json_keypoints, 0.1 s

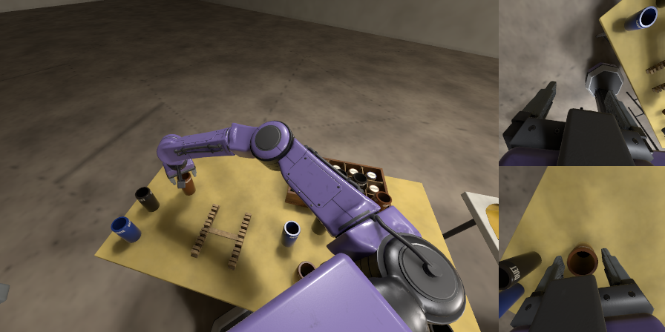R 659 -35 98, 27 0 -96, 1 -100 0, 72. L 379 377 302, 0 0 -100, 0 -100 0, 94. Base. Head -29 49. Camera 119 -38 703, 58 -32 -75, -48 -87 0
{"right": {"points": [626.5, -35.5, 213.8, 659.1, 10.9, 98.4, 659.8, -81.5, 98.4]}, "left": {"points": [379.3, 376.9, 422.2, 378.8, 319.8, 302.2, 378.8, 433.8, 302.1]}, "base": [0.0, 0.0, 0.000], "head": [-0.506, 0.850]}

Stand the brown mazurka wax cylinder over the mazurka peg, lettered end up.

{"right": {"points": [625.5, -34.8, 213.5, 659.0, -0.4, 98.2, 659.5, -69.8, 98.5]}, "base": [0.3, 0.1, 0.000], "head": [-0.505, 0.850]}
